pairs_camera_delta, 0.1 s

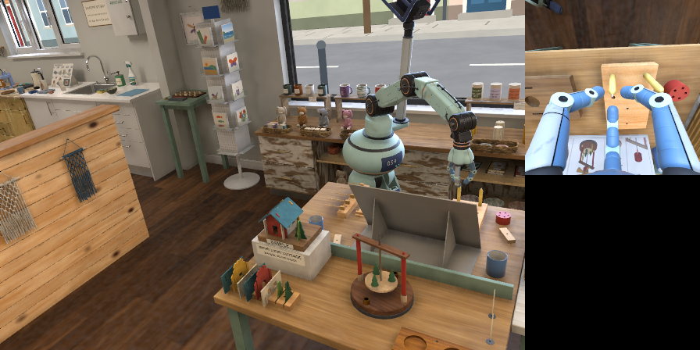R 792 26 1731, 15 90 42, 40 33 -85, 28, tips 0 -22 146, 19 11 147, -19 11 147. Base. Camera 987, -14 -90 -42

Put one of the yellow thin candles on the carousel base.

position x=+3 y=+19 z=+8 grip=+1 thumb thumb_x=+0 thumb_y=+0 thumb_z=+1 index index_x=+0 index_y=+0 index_z=+0 middle middle_x=+0 middle_y=+0 middle_z=+0 | base forward=+0 left=+0 turn_left=+0.0
